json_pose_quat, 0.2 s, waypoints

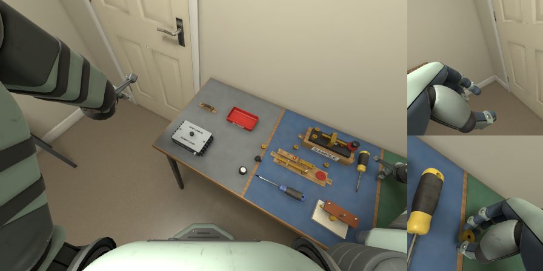R 370 -718 47, 1 0 -100, 47 -88 1, 12, tips 13 25 105, 21 50 106, 5 50 105, -8 36 47. L 540 262 330, 53 -19 -83, -56 -81 -18, 18, tips 13 -18 105, 13 -61 106, 6 -37 62, -9 -34 55. Base. Head 0 58. Camera 123 -3 746, 53 0 -85, 0 -100 0
{"right": {"position": [0.370, -0.718, 0.047], "rotation": [0.002, 0.970, 0.244, 0.002], "gripper": 0.012, "thumb": [0.013, 0.025, 0.105], "index": [0.021, 0.050, 0.106], "middle": [0.005, 0.050, 0.105], "ring": [-0.008, 0.036, 0.047]}, "left": {"position": [0.540, 0.262, 0.330], "rotation": [0.003, 0.905, -0.310, 0.292], "gripper": 0.018, "thumb": [0.013, -0.018, 0.105], "index": [0.013, -0.061, 0.106], "middle": [0.006, -0.037, 0.062], "ring": [-0.009, -0.034, 0.055]}, "base": [0.000, 0.000, 0.000], "head": [0.001, 1.013]}

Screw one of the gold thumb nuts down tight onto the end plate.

{"right": {"position": [0.358, -0.690, 0.077], "rotation": [0.001, 0.934, 0.358, 0.001], "gripper": 0.000, "thumb": [0.015, 0.038, 0.101], "index": [0.019, 0.041, 0.103], "middle": [0.005, 0.045, 0.103], "ring": [-0.008, 0.035, 0.048]}, "left": {"position": [0.540, 0.261, 0.330], "rotation": [0.005, 0.903, -0.316, 0.290], "index": [0.012, -0.061, 0.105]}, "head": [-0.002, 1.011]}
